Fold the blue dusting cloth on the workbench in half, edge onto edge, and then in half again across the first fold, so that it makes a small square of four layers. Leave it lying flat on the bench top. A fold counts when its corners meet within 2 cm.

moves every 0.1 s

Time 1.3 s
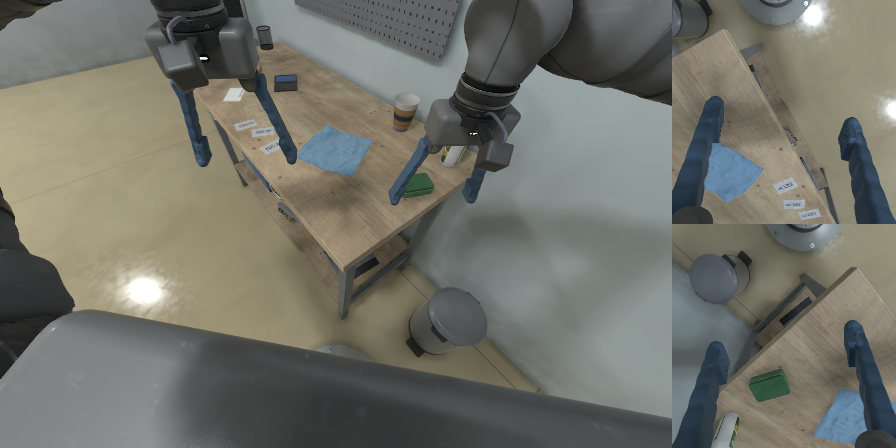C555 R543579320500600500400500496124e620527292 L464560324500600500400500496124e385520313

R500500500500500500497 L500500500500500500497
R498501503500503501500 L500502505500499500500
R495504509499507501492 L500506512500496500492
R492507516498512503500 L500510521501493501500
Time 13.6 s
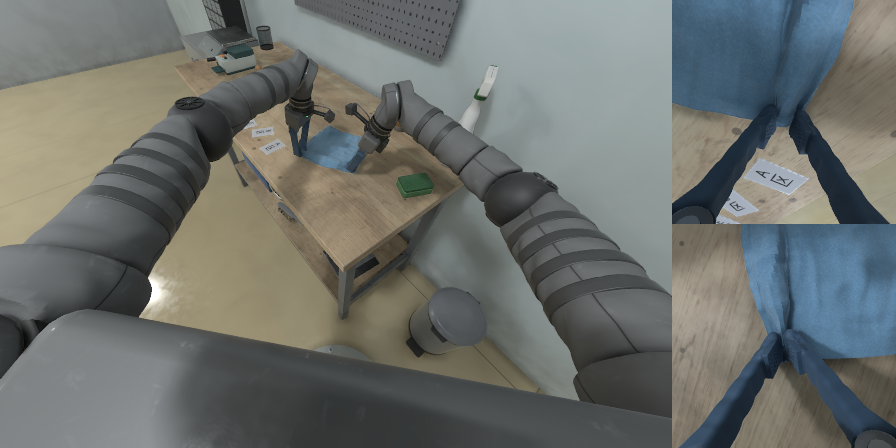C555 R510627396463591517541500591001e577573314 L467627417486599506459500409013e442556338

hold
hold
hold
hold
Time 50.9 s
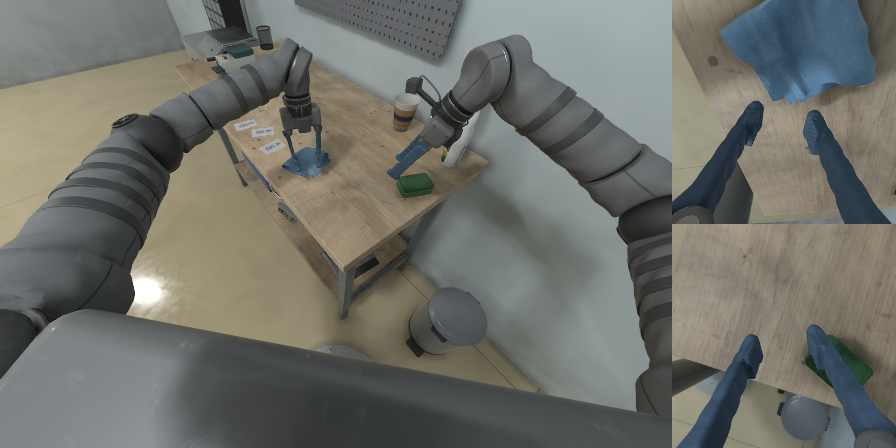C555 R538598364464591519546500589050e618565296 L477616386504599487595500531045e418561334

L505516501499488500493
L506524502499486500500
L505526502500488500500
L504525501
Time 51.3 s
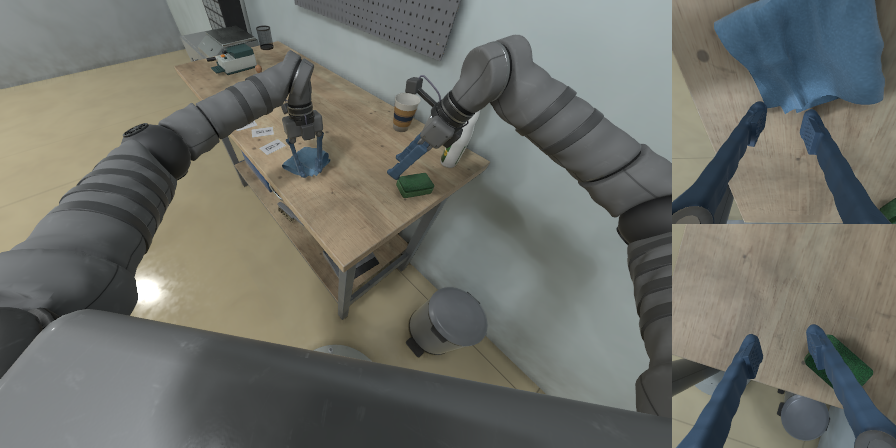C555 R538598364464591519546500589050e618565296 L479623386506599487590501543038e419565334

L502520500
L501513500
hold
hold
hold
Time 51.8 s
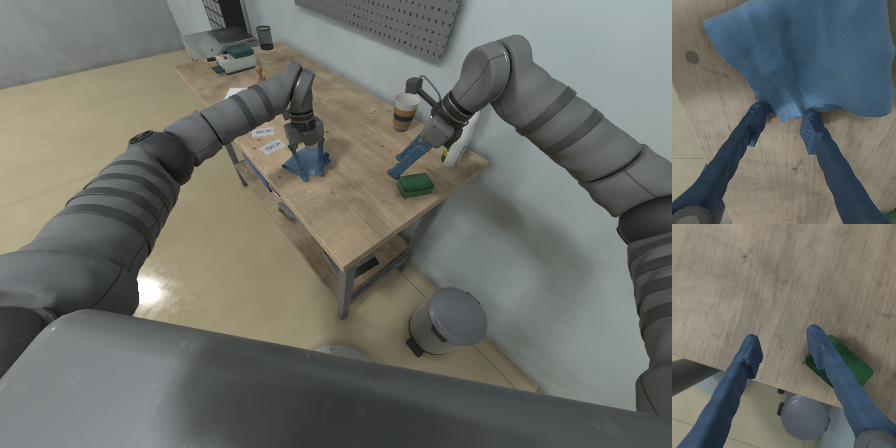C555 R538598364464591519546500589050e618565296 L479627387506599487589500545038e419568333

L499505499500501501494
L497506498499502501490
L496507497499503501490
L495507497499503501490
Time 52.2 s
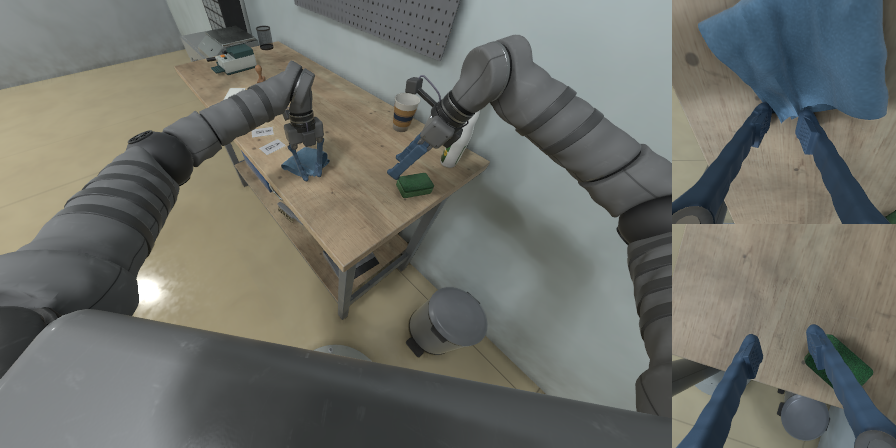C555 R538598364464591519546500589050e618565296 L479627386506599487590500543028e419568333

L494507496499504501490
L493507496499504501490
L493507495499505501500
L493506495499505501500
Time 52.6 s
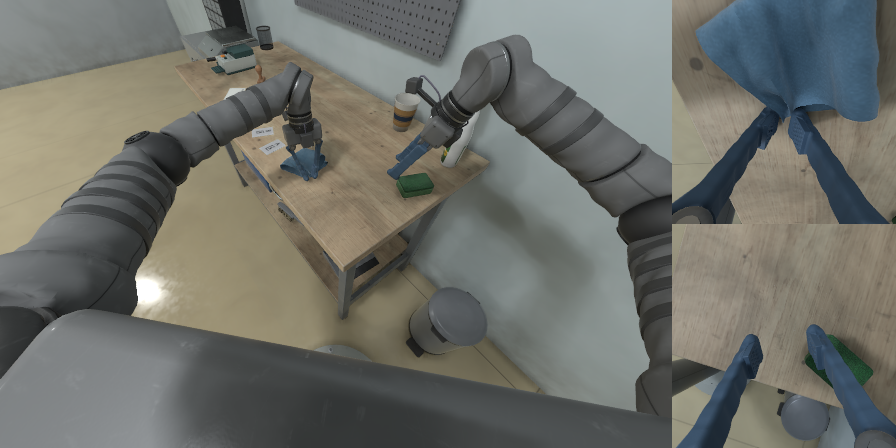C555 R538598364464591519546500589050e618565296 L478627386505599488592500539011e418568333

L494506496499505501500
hold
hold
hold
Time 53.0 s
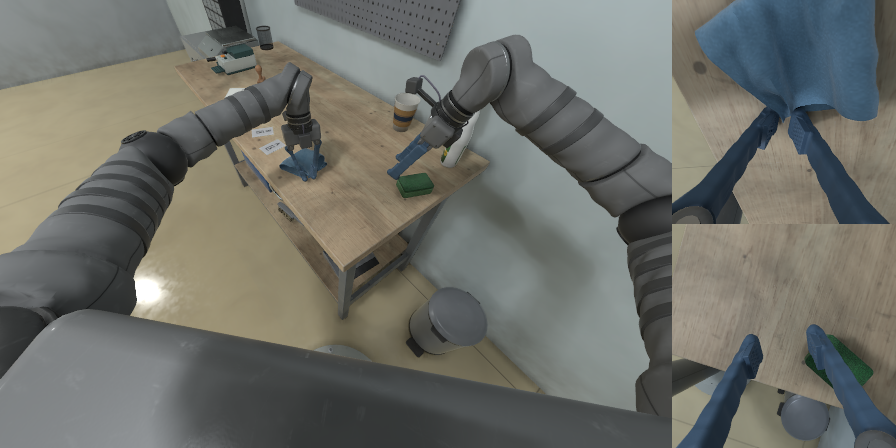C555 R538598364464591519546500589050e618565296 L477627385505599487593500536011e417567333

hold
L498504498
L499501497
L501497492
L504493485499500501510
L507485480
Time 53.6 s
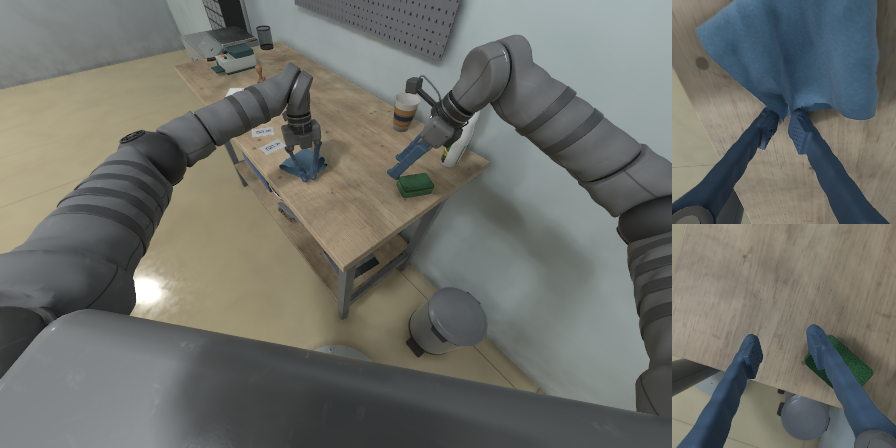C555 R538598364464591519546500589050e618565296 L477627383504599487593501536011e416567332

L508475478499500500527e492494499
L507465481
L505458485499500500538
L504457490
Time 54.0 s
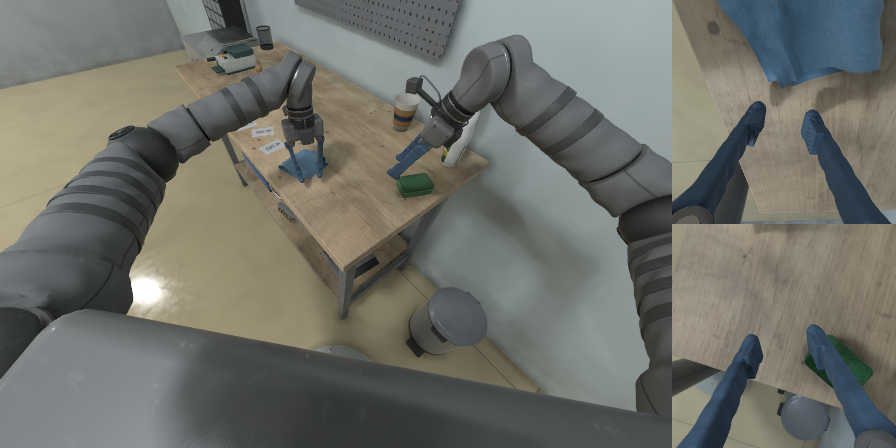C555 R538598364464591519546500589050e618565296 L479618377504599487593501536050e414564332

L503462492
L502474495500500500500
hold
L500494499
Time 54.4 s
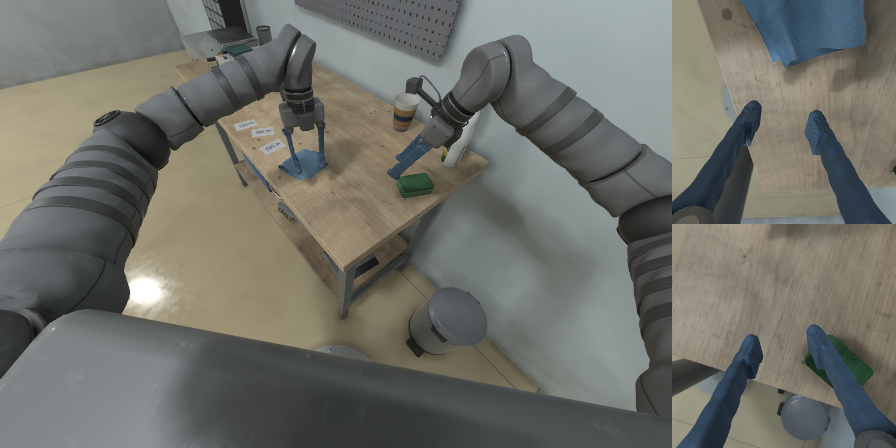C555 R538598364464591519546500589050e618565296 L480608375504599487593501536049e413558333

hold
hold
L500500500
L500501501499499500497
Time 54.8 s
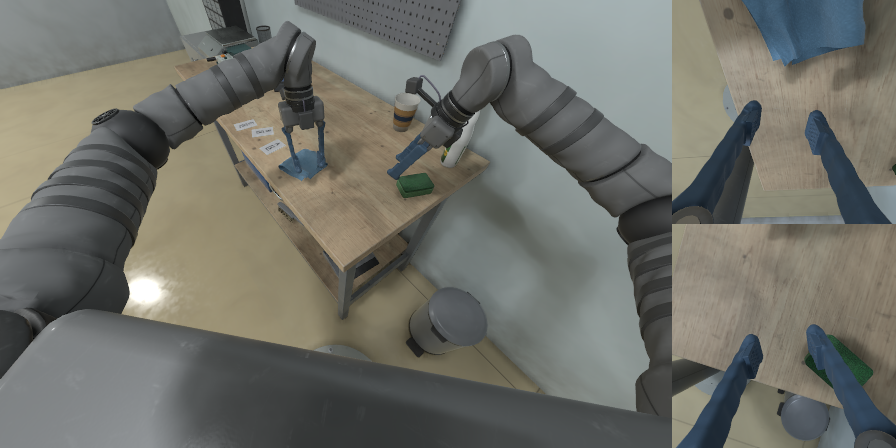C555 R538598364464591519546500589050e618565296 L480607375504599487593501536049e413558333

L499507506498496499500
L497514512496492498492
L496522518494487497500
L495527522493484496500
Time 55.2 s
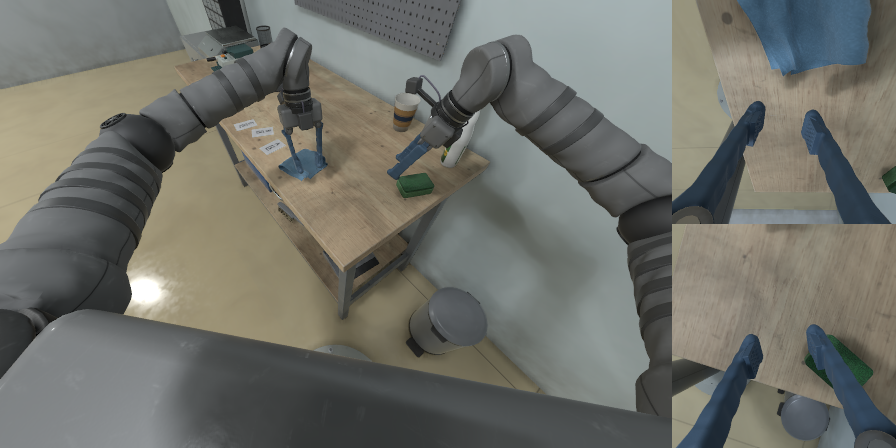C555 R538598364464591519546500589050e618565296 L480611378506598483591501542041e415560333

L495530521493484496500
L496531519495486496500
L497531512496491498500
L499529508499495499497
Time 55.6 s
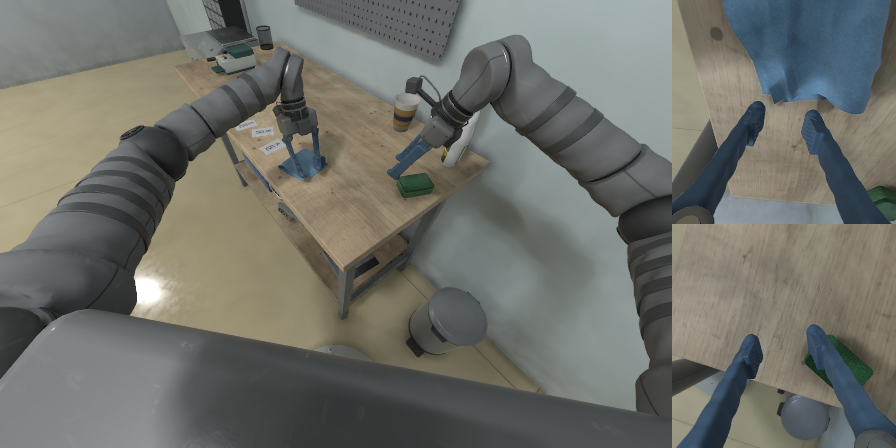C555 R538598364464591519546500589050e618565296 L478621384514597478583501556041e418565333

L499525503
L500519501
L500512500
L500506500500500500500
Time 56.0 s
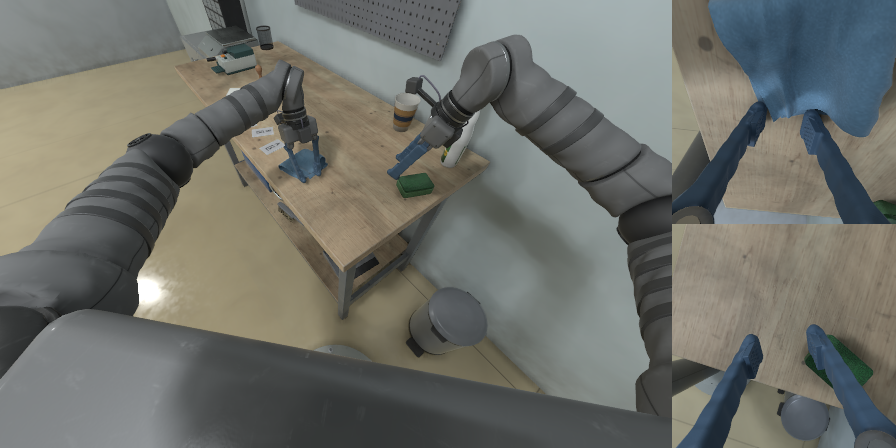C555 R538598364464591519546500589050e618565296 L478626385514597478582501557038e418569333

hold
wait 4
L498505499500500501495
L497506498500500501490
L496506498499500501490
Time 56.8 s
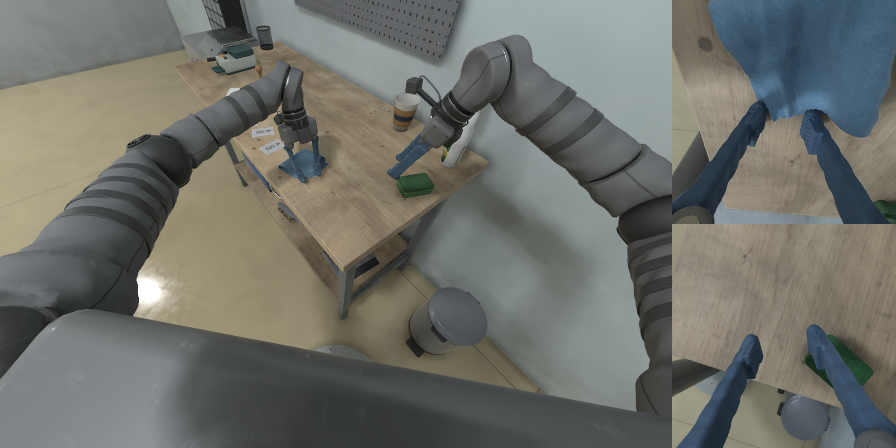C555 R538598364464591519546500589050e618565296 L478626385514597479583500556038e418569333

L494506497499500501490
L494506496499500501490
L493506495499500501490
L494506495499500501490
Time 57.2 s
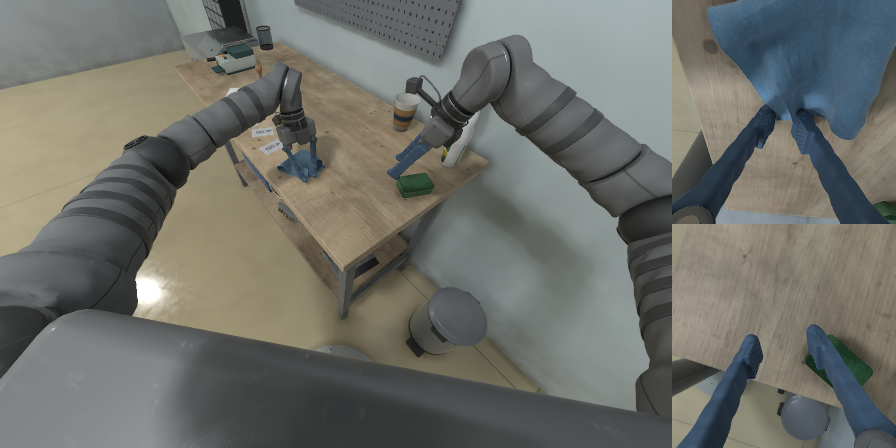C555 R538598364464591519546500589050e618565296 L477627384514597479583500556018e416569332

L494506496499500501494
hold
L496505497
hold
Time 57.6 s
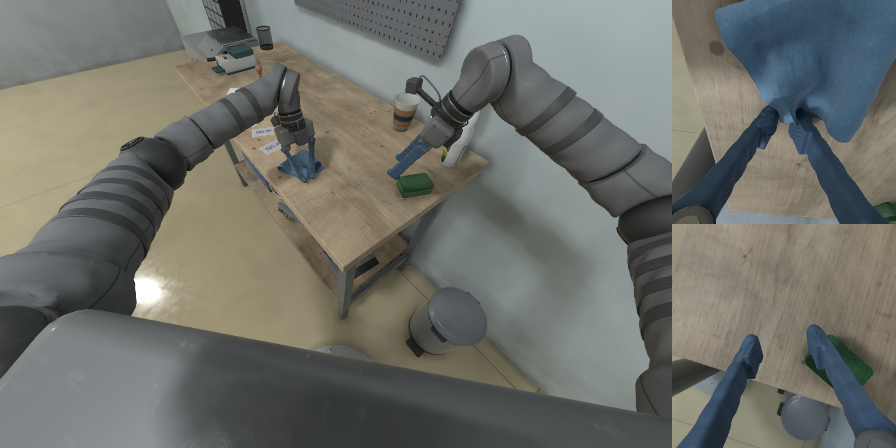C555 R538598364464591519546500589050e618565296 L476627384514597479583500556012e415570332

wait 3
L499503499
L499500498
L504498491
L509493484499500500533e497505498
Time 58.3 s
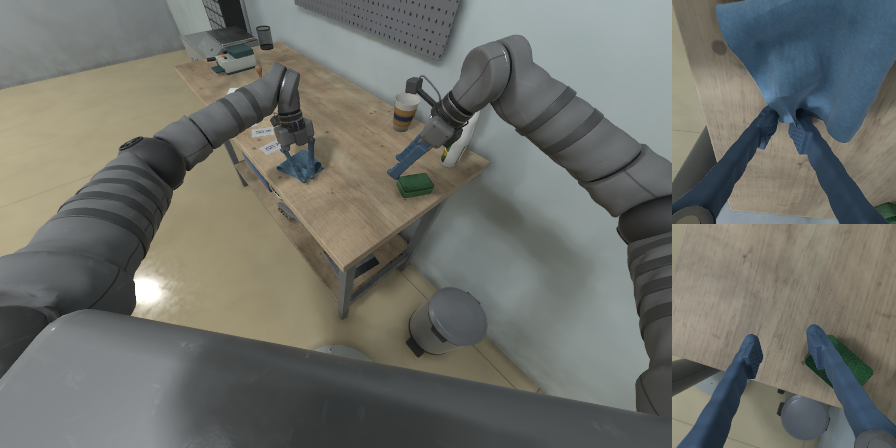C555 R538598364464591519546500589050e618565296 L476627383514597479583501556012e415570332

L512480481
L511466483500500500540
L507457489500500500540
L504456493499500500540
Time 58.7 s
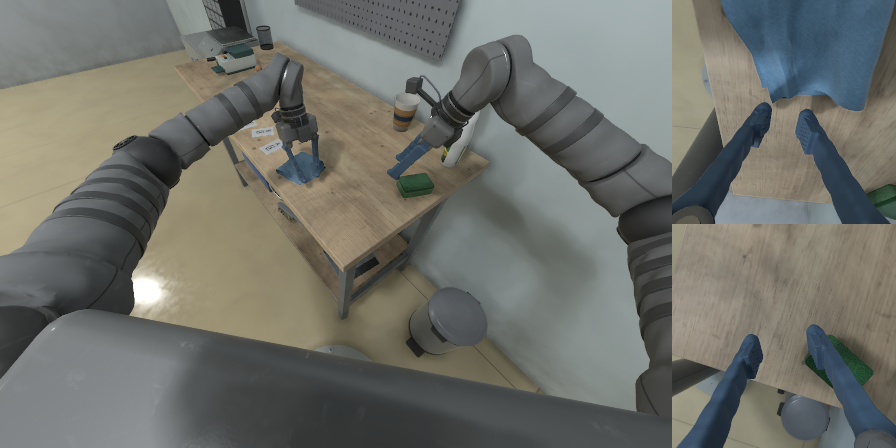C555 R538598364464591519546500589050e618565296 L479619378514597479583501556041e413568331

L502468497499500500533
L501481498
hold
hold
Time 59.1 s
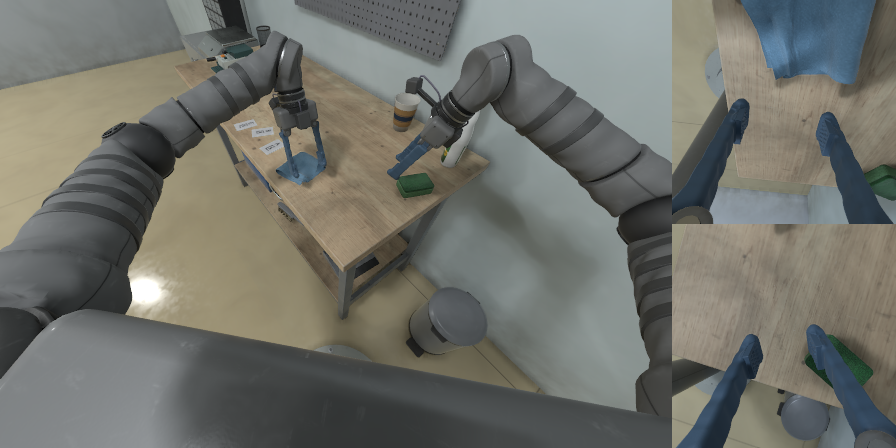C555 R538598364464591519546500589050e618565296 L479611377514597478583501557074e413563332

hold
hold
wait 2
R508499493 L502500503504499503497
R517497486e514502487 L503501507508498506491
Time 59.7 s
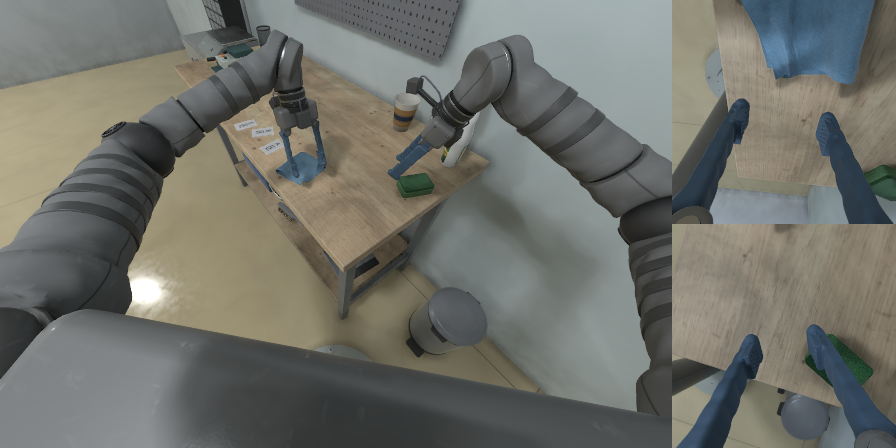C555 R538598364464591519546500589050e618564296 L480611377513597479582501557074e413563332

R528494477e523501478 L505501510512497509500
R534492471 L506502512515496511489
R539492467 L507502514517495513500e509488504
R542491464 L507503515519495514494e510483505
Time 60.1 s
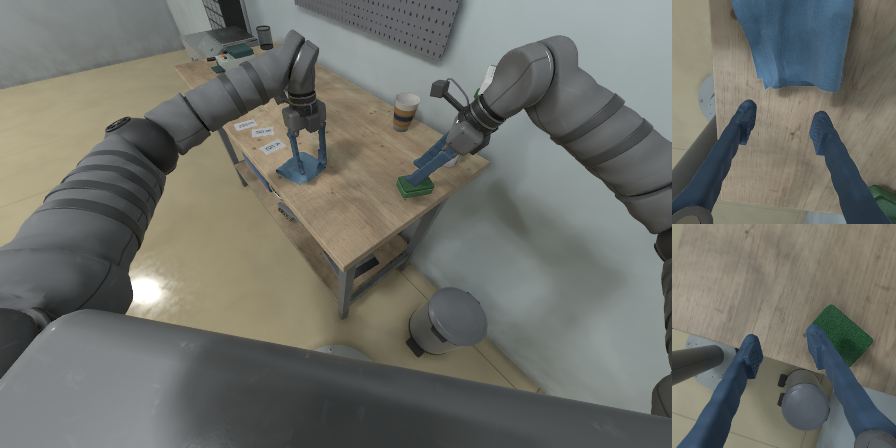C555 R549596355464591519546500589050e627565288 L481611381501600495580502561055e415561333

R544491463 L507502516520495515500e512478506
R544490462 L507502517520495515494e515477506
R545490462 L507501517520495515500e519476506
R545490462 L507501517520494515495e522476506
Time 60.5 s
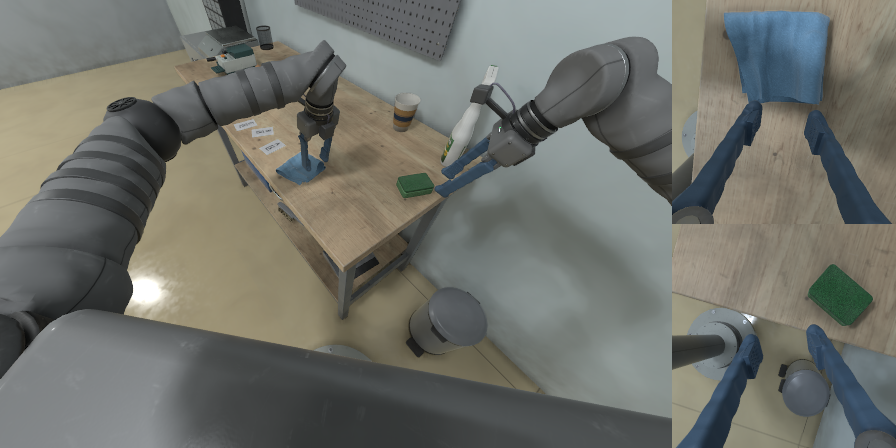C555 R563593344463591519546500589050e637563274 L483612386485598516576501565043e420555335

R545490462 L507501516520494515500e525476506
R544490462 L507501516520495515494e529476505
R543491463 L507501515520495514500e531476504
R541491465 L507500515519496514497e533477503
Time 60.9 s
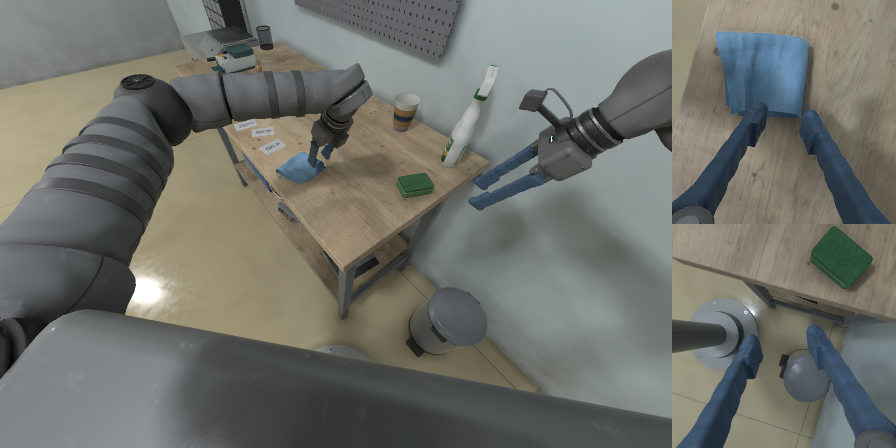C555 R577590332464591519546500589050e645560258 L486612391469589534572499570034e428547337

R536492469 L506500513517496512500e533478502
R530493475 L505499511514497510500e530481501
R519496483 Le521486500
L501499504505498503500
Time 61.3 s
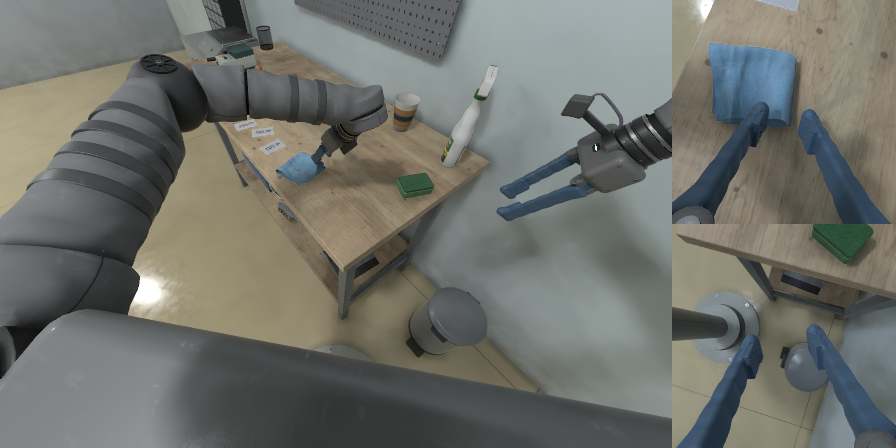C555 R585588325463591519546500589050e649556245 L487612394459579545570496571034e437541337

R504499496
hold
hold
hold
L496508504500500501496e500500500
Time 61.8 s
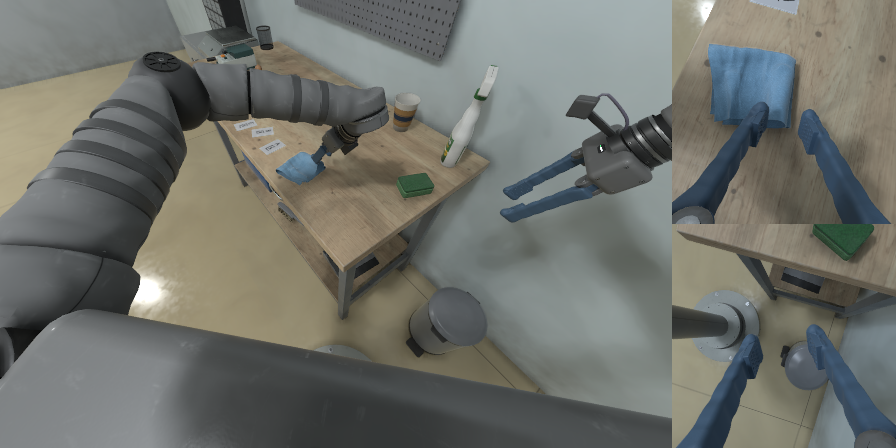C555 R586588324464591519546500589050e650556244 L487612394458579545569495572034e438541337

L492515507500501501493e499500500
L489521509e500501500
L489523509e500501500
L492522506499500500496e501502500
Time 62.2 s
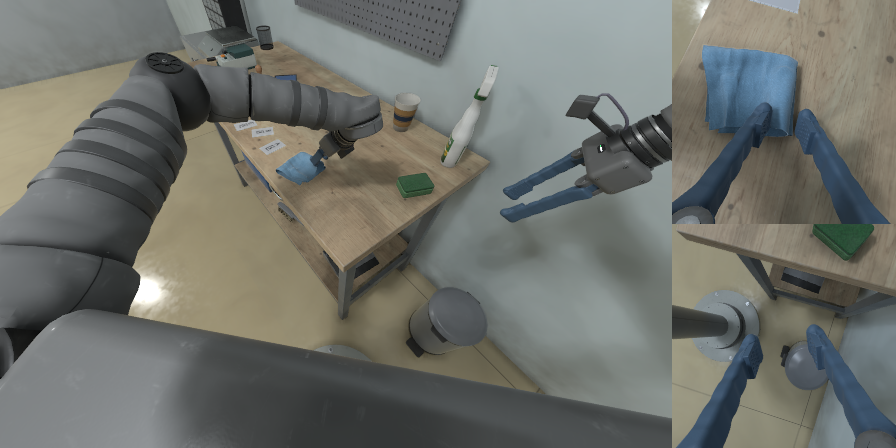C555 R586588324464591519546500589050e650556244 L484617396458578546570496572027e438541337

L495519504e503502500
L498513502
hold
hold
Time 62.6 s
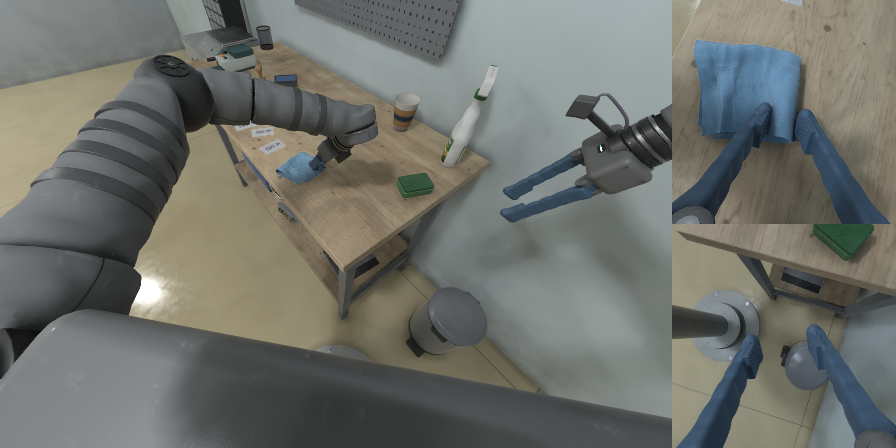C555 R586588324464591519546500589050e650556244 L483622397457579545569497572026e439541337

L500501500500500500474
hold
hold
hold
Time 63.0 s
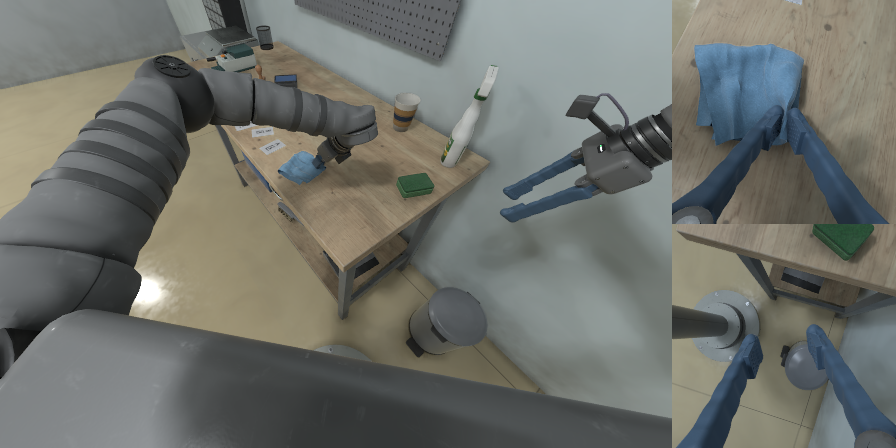C555 R586588324464591519546500589050e650556244 L483622397457579545570497572002e439541337

hold
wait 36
L511497495500499499500
L522495491501498499500
L535493485501497499500
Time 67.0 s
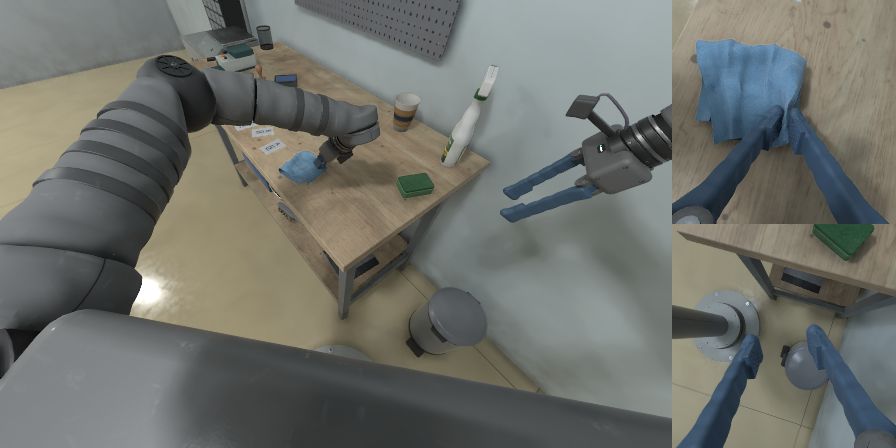C555 R586588324464591519546500589050e650556244 L485622397458579545569496572001e441541337

L543494482500496500500
L548495480500496500500
L551496479500496500500
L551496478500495500500
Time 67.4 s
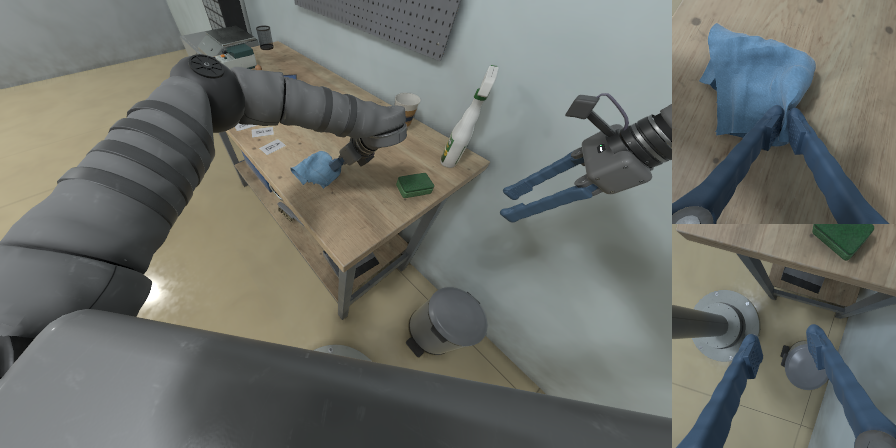C555 R586588324464591519546500589050e650556244 L499620391456579543566496575001e454541336

L549496479500495500500
L544497481
L537498484500497500500
L525498489
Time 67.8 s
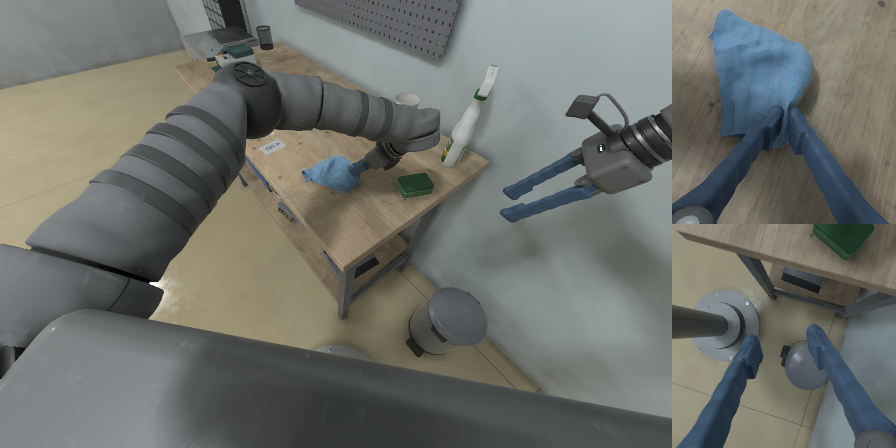C555 R586588324464591519546500589050e650556244 L513619385454579541562496578001e468542333

L514499494
hold
hold
hold
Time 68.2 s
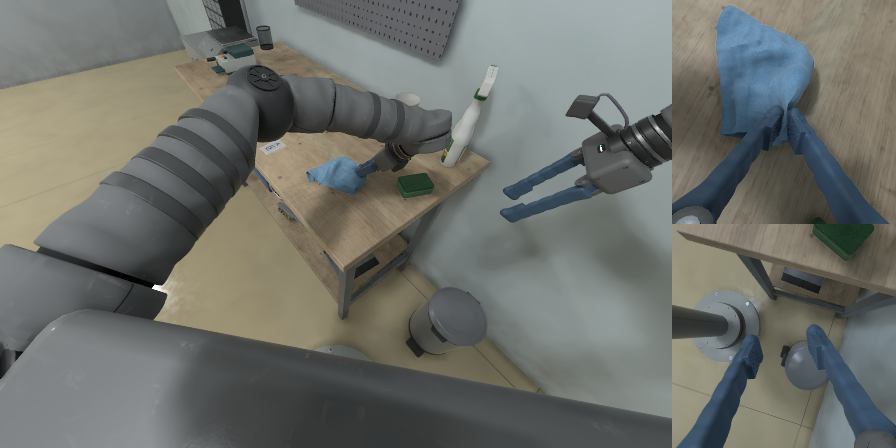C555 R586588324464591519546500589050e650556244 L517619383454579541562496578001e472542332

hold
hold
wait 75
L510498497500496499500
L521495494499492499500
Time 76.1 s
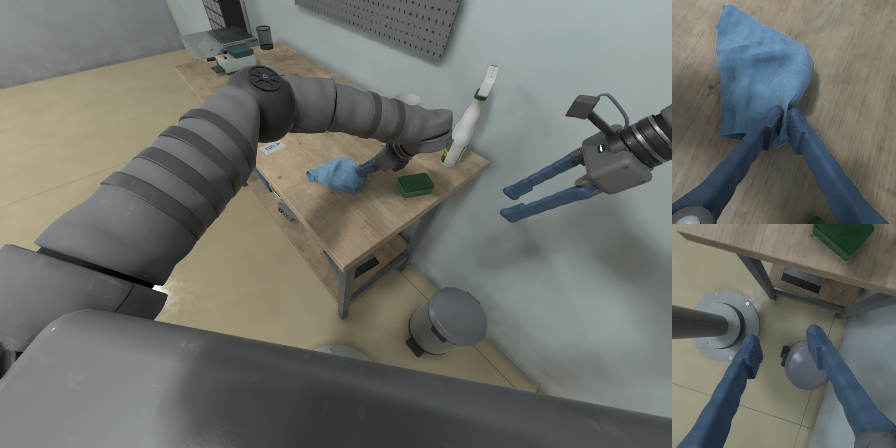C555 R586588324464591519546500589050e650556244 L518619383453579540560495580001e472542332

L533493490499488498500
L539492489499486498500
L538492489499486498500
L533493490499488498500
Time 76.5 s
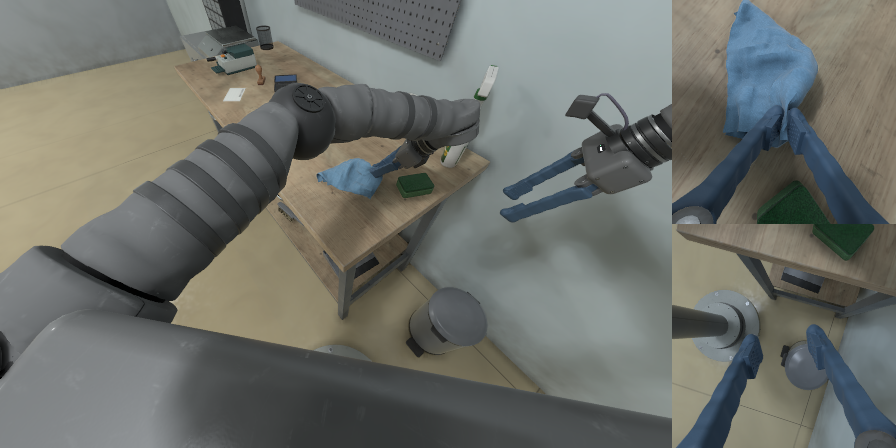C555 R586588324464591519546500589050e650556244 L528617381450580533550496587001e487545325

L523494492
L513497496500496499500
hold
L502500500
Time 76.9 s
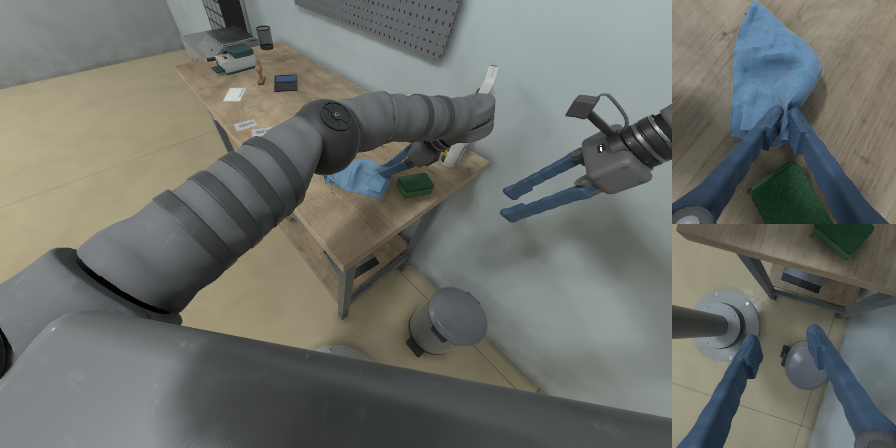C555 R586588324464591519546500589050e650556244 L533615379449581529544496590001e495547320

hold
hold
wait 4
L498506500
L497511500500500500514
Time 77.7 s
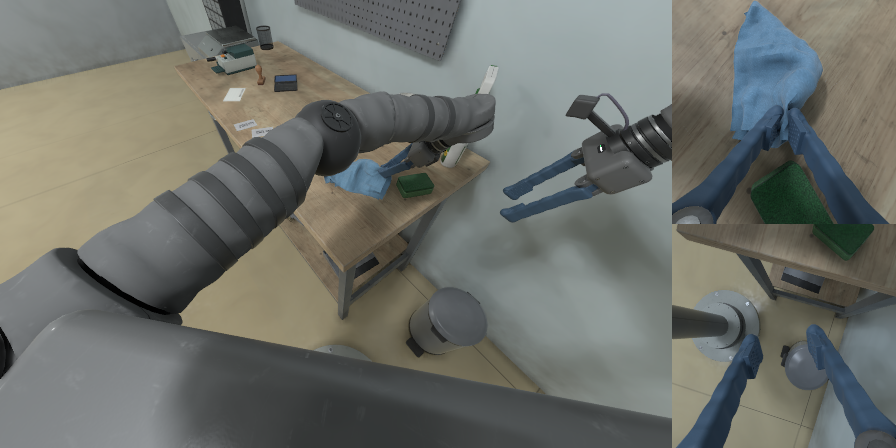C555 R586588324464591519546500589050e650556244 L534615379449581529544495590001e495547320

L496516500
L496516501500499500520
L496511501
L497504501
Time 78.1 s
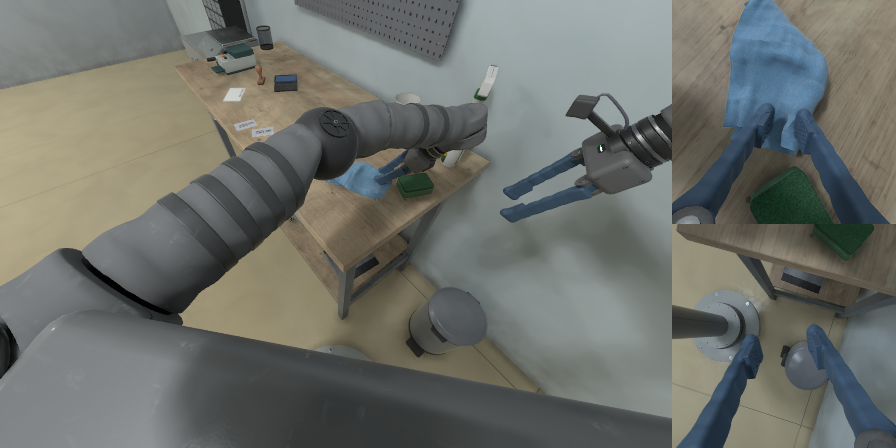C555 R586588324464591519546500589050e650556244 L532620379449581529543496590022e495550320

L497497501
L497491501
L495482501498501497500
L491474501496502494504
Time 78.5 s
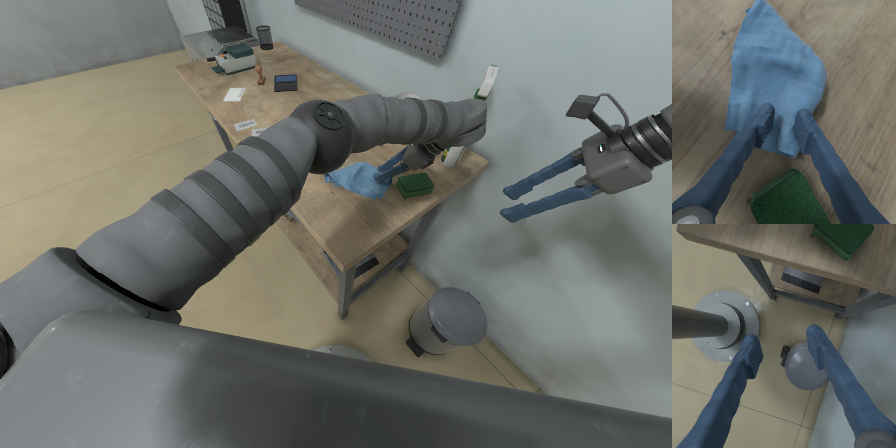C555 R586588324464591519546500589050e650556244 L531617379450582528544496590022e493548321

L485468502493504490500
R499500501 L480468503490505487509
R493503505 L476478503488506484500
R486506511 L473490503487506482504
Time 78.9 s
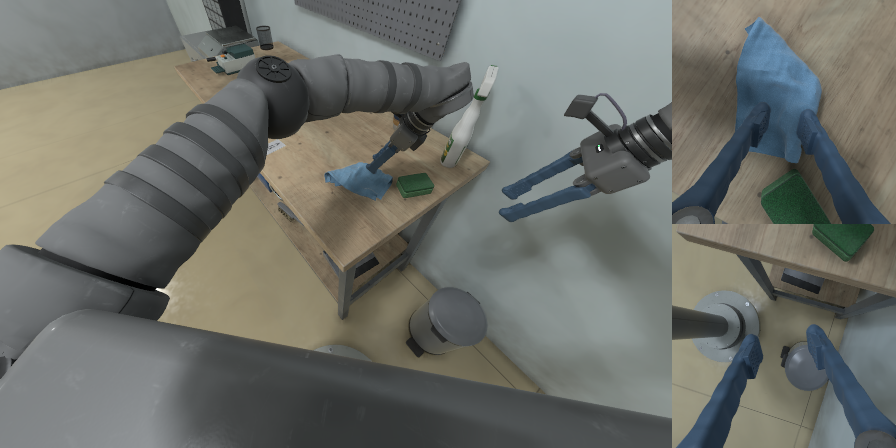C555 R585588325463591519546500589050e650556244 L525609380463590522548498588034e477539329

R475511520500499500500 L471501503486506482500
R466515527500498500500 L471505503486506481504
R456519534500497500500 L471507502486506481500
R449521539500497499500 L470508503486506481505
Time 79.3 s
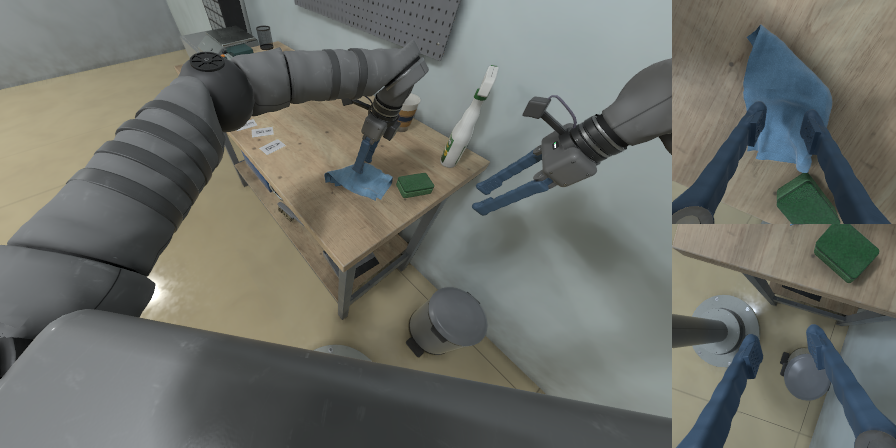C555 R575593333463591518544500590050e646560255 L516610381483598510554500584043e456540336

R445522542500497499500 L470508503486506481500
R443523543500497500500 L470508503487506481503
R443524544500497500500 L471507502487506482500
R442524544501497500500 L473506502488506483503e454524498
